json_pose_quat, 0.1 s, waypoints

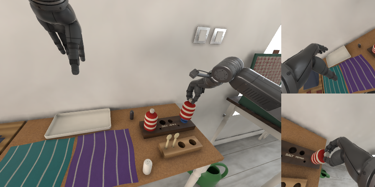R 547 -452 180, 1 0 -100, 97 -26 1, 15, tips 15 30 124, 24 60 125, 6 61 126, -10 43 56, -22 42 51. L 536 24 384, 0 0 -100, -100 0 0, 96, tips 15 12 123, 21 -106 124, 4 -106 125, -13 -107 122, -28 -104 102. Base. Head -19 19. Camera 187 -33 479, 80 -31 -51, -32 -94 7
{"right": {"position": [0.547, -0.452, 0.180], "rotation": [0.000, 0.794, 0.608, 0.004], "gripper": 0.015, "thumb": [0.015, 0.030, 0.124], "index": [0.024, 0.060, 0.125], "middle": [0.006, 0.061, 0.126], "ring": [-0.010, 0.043, 0.056], "little": [-0.022, 0.042, 0.051]}, "left": {"position": [0.536, 0.024, 0.384], "rotation": [0.002, -0.707, 0.707, 0.000], "gripper": 0.096, "thumb": [0.015, 0.012, 0.123], "index": [0.021, -0.106, 0.124], "middle": [0.004, -0.106, 0.125], "ring": [-0.013, -0.107, 0.122], "little": [-0.028, -0.104, 0.102]}, "base": [0.000, 0.000, 0.000], "head": [-0.336, 0.340]}

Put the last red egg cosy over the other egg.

{"right": {"position": [0.548, -0.452, 0.176], "rotation": [-0.001, 0.791, 0.612, -0.003], "gripper": 0.001, "thumb": [0.016, 0.043, 0.121], "index": [0.023, 0.055, 0.124], "middle": [0.006, 0.054, 0.123], "little": [-0.021, 0.041, 0.052]}, "left": {"position": [0.535, 0.024, 0.384], "rotation": [0.000, -0.707, 0.707, 0.001]}, "base": [-0.001, 0.000, 0.000]}
